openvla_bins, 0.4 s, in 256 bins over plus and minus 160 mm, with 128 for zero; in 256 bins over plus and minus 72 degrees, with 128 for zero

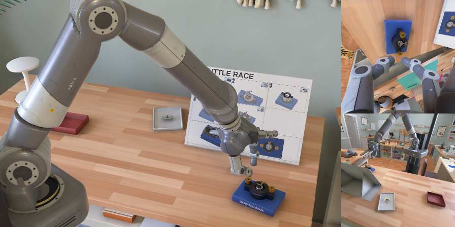R 234 152 1322, 40 69 60, 49 -72 50, 14, tips 0 -20 176, 30 125 157, 0 17 178, -30 122 159. Base. Camera 1013, -3 -84 -54

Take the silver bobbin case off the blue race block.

124 124 134 128 126 127 23 128 128 128 128 128 128 128 128 128 128 128 128 128 128 127
